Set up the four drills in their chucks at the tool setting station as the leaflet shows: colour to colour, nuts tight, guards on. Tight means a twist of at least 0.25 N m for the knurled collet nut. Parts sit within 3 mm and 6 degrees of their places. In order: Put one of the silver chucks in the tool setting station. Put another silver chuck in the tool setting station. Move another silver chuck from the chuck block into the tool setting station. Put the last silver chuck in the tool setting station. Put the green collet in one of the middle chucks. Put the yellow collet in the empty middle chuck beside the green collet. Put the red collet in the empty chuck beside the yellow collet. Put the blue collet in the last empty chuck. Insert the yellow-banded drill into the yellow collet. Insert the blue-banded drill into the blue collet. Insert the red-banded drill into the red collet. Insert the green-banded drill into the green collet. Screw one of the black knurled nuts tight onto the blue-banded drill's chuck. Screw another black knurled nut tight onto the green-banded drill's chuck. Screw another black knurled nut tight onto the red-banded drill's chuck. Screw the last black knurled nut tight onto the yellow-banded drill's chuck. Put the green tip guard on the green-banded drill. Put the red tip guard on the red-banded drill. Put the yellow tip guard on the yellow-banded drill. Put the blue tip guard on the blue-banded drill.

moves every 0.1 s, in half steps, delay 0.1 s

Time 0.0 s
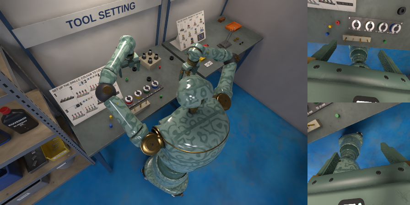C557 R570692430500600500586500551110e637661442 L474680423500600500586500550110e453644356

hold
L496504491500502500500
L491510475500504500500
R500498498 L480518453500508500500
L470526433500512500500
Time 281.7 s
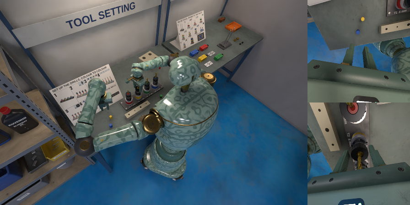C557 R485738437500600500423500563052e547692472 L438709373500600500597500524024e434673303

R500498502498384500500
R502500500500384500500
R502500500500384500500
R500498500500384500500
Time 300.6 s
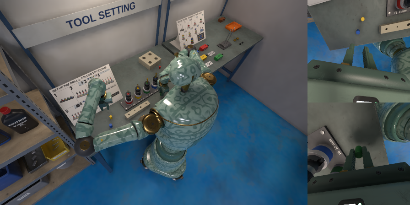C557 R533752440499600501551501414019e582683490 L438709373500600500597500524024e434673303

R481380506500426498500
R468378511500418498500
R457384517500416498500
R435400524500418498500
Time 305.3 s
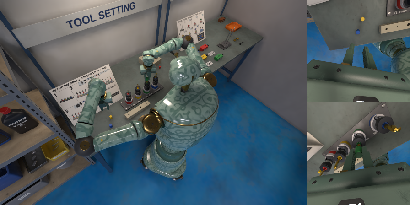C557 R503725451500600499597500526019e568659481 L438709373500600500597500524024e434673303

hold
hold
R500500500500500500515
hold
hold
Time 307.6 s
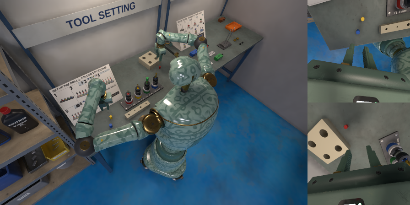C557 R528727513500600500535500406040e596665489 L438709373500600500597500524024e434673303

R526594564502568502500
R517598543502560500500
R511594524502548500500
R504574511502532502500
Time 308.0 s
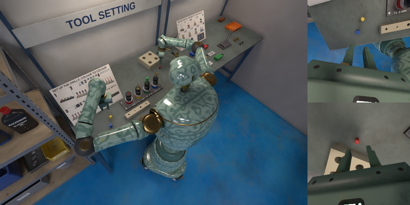C557 R534747526500600499487499401040e595676491 L438709373500600500597500524024e434673303

R501550504502520502500
R500524500
hold
R498500498
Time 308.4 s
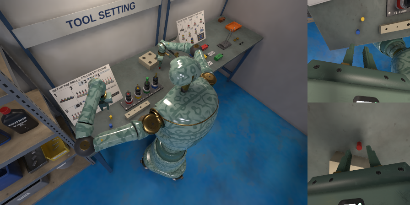C557 R534756527500600500474500404040e594683491 L438709373500600500597500524024e434673303

hold
R500502498
R500514498
R500528498
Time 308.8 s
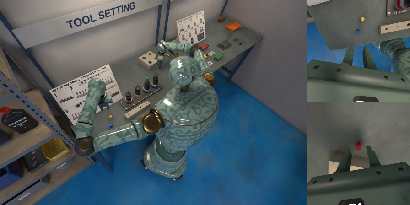C557 R534757527500600500474500403040e594683491 L438709373500600500597500524024e434673303

R500534498
R500534498
R500520500
R502506500500500500460
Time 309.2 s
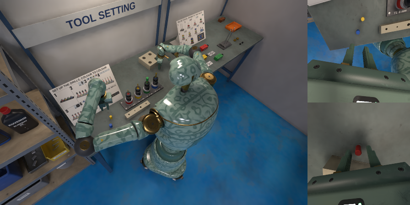C557 R534764527500600500474500403040e593687491 L438709373500600500597500524024e434673303

hold
hold
hold
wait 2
R500480500500498500500
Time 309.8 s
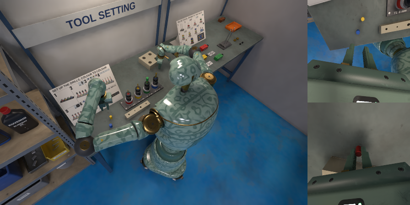C557 R534764527500600500474500403015e592688491 L438709373500600500597500524024e434673303

R500460498500494500500
R496434491500484500500
R490414484500472500500
R481402469500464498500
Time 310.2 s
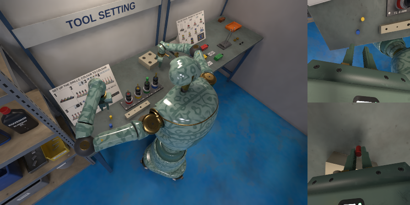C557 R533756526500600500480500402015e594683491 L438709373500600500597500524024e434673303

R471400451498460498500
R460408435498456498500
R452420424498452500500
R446432415500450500500
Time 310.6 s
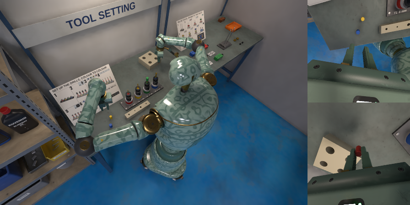C557 R527735516500600500510500401015e594671490 L438709373500600500597500524024e434673303

R442442410500448498500
R442454406498446498500
R439462402498446500500
R439468402498448500500
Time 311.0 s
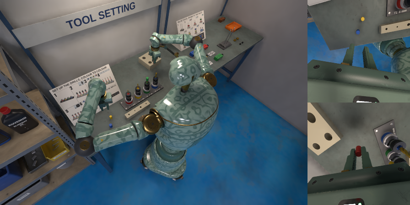C557 R515722497500600500548500412015e586663488 L438709373500600500597500524024e434673303

R438472400500446500500
R436478399500446500500
R436482399498446500500
R437486401498448500500
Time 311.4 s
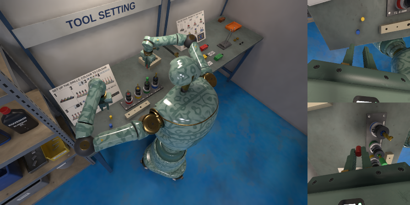C557 R501716475500600501579500439015e572658483 L438709373500600500597500524024e434673303

R437488401500450500500
R436492399500450502500
R436494397498452502500
R436496399498454500500
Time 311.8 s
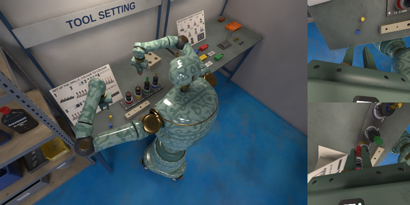C557 R487714453500600500597500474015e555655473 L438709373500600500597500524024e434673303

R437498401500456502500
R442502408500462502500
R450506418500468502500
R464514444500478502500
